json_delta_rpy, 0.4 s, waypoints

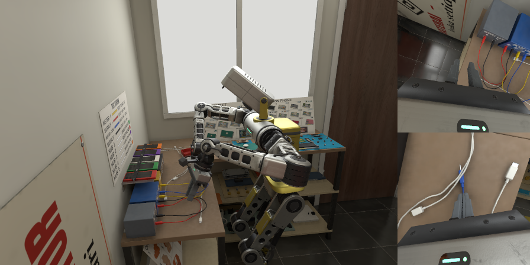R 418 -167 17, 22 -43 -88, -89 -45 0, 0. L 447 370 205, 43 6 -90, 14 -99 0, 21. Base. Camera 448 1152 740, -6 -94 -34, -99 8 -6

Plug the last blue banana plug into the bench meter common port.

{"right": {"position": {"x": -19.8, "y": 27.3, "z": 1.1}, "rotation": {"roll": 0.1, "pitch": 0.0, "yaw": 0.0}}, "left": {"position": {"x": -0.3, "y": 0.1, "z": 0.2}}, "base": {"forward": 0.1, "left": 0.0, "turn_left": 0.0}}
